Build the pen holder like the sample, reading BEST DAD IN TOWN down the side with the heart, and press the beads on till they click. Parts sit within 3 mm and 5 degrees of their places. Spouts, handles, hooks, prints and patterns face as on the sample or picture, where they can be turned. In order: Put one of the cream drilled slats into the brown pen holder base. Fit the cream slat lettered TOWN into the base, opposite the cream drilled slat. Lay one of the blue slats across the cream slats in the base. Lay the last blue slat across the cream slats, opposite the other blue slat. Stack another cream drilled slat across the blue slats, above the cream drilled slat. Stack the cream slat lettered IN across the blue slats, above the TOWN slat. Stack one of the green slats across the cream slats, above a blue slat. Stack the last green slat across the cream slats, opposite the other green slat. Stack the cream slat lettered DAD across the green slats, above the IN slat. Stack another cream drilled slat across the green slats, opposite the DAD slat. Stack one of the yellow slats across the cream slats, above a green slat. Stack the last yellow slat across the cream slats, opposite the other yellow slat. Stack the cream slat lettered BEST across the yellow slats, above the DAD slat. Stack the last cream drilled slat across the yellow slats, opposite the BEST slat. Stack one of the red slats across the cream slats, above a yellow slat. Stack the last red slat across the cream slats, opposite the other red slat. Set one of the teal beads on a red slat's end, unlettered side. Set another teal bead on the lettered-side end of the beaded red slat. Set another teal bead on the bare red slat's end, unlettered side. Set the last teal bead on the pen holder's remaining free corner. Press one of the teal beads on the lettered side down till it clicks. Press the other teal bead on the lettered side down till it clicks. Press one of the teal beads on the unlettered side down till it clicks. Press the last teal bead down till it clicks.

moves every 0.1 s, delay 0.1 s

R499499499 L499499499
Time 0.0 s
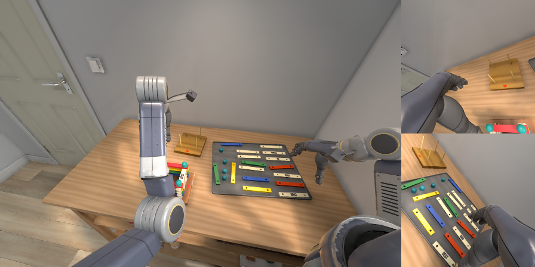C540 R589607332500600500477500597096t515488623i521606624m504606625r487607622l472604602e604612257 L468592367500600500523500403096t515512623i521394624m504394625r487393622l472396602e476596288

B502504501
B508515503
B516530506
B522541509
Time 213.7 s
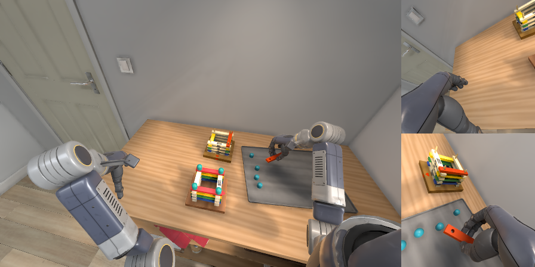C540 R579628368501600500458500591013t515532624i523560626m506561625r490543556l478542551e584620285 L439607323500600500511500401096t515512623i521394624m504394625r487393622l472396602e469620272

R453488524500483500500
R453488524501483500500
R453489524501483500500e493479530
R453489523501483500500
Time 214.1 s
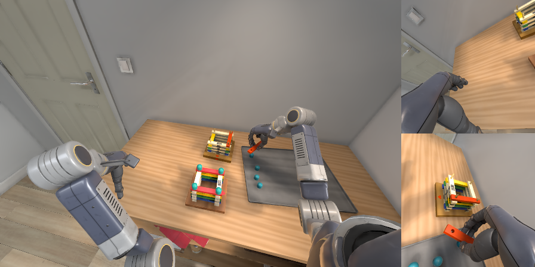C540 R559624379500600500436501576013t515533624i523560626m506561625r490543556l478542551e581612299 L439607323500600500511500401096t515512623i521394624m504394625r487393622l472396602e469620272

R454489524500483501500
R453491524500482501500
R452494524501482500500
R453497524501483500500
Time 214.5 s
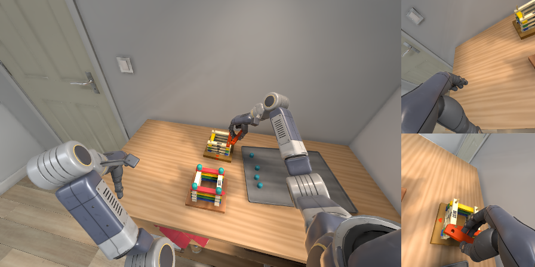C540 R539620390500600499417501556013t515533624i523560626m506561625r490543556l478542551e573600313 L439607323500600500511500401096t515512623i521394624m504394625r487393622l472396602e469620272

R455498523501484500500
R458499521501485500500
R468500516501488500500
R479500510501492500500
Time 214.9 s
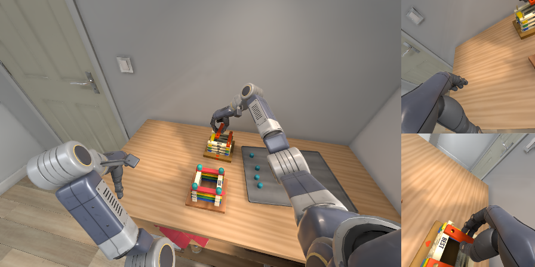C540 R520619401500600500406500535013t515533624i523560626m506561625r490543556l478542551e558586323 L439607323500600500511500401096t515512623i521394624m504394625r487393622l472396602e469620271

R490500504
hold
hold
hold
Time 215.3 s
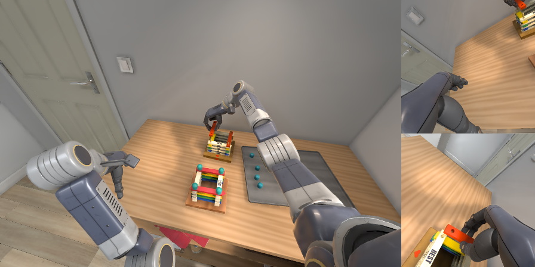C540 R516620403500600500405500530013t515533624i523560626m506561625r490543556l478542551e555582324 L439607323500600500511500401096t515512623i521394624m504394625r487393622l472396602e469620272

hold
hold
R499504497500502500500
R499510497500504500500
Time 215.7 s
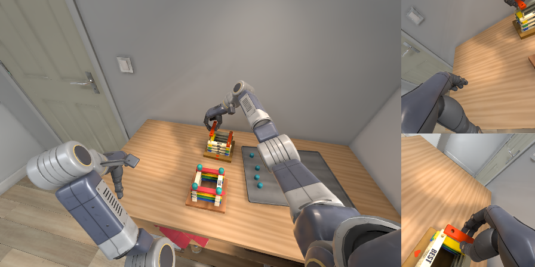C540 R516620403500600500405500532013t515533624i523560626m506561625r490543556l478542551e556584324 L439607323500600500511500401096t515512623i521394624m504394625r487393622l472396602e469620272

R499511498
R500509498
R499507498
R500506498
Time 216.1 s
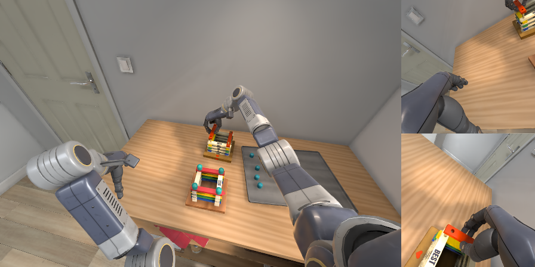C540 R516625403500600500406500534013t515533624i523560626m506561625r490543556l478542551e556587323 L439607323500600500511500401096t515512623i521394624m504394625r487393622l472396602e469620272

R499506498
R500506498
hold
hold
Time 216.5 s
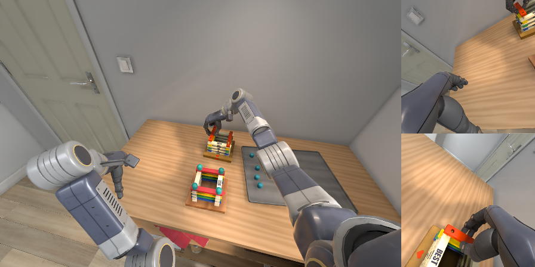C540 R516628403500600500406500534013t515533624i523560626m506561625r490543556l478542551e556588323 L439607323500600500511500401096t515512623i521394624m504394625r487393622l472396602e469620272

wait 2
R499503499
R499508499
R499509498
R500506498t502514495i499492497m500494497
